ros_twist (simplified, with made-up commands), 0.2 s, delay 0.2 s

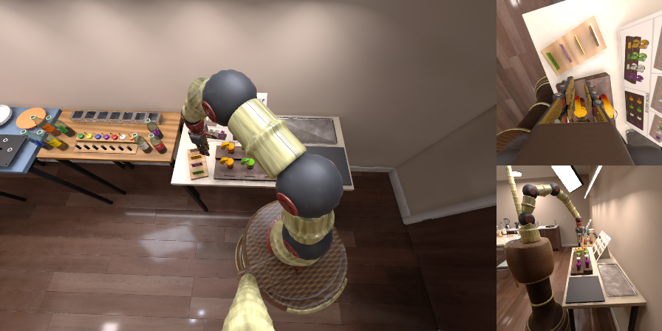R 593 181 164, 0 -1 -100, 82 -58 1, 22. Camera 37 171 1039, 40 -17 -90, -37 -93 0

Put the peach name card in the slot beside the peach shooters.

twist: {linear: {x: 0.064, y: 0.126, z: -0.131}, angular: {x: 0.01, y: -0.02, z: 0.81}}
gripper: {position: 0.022}
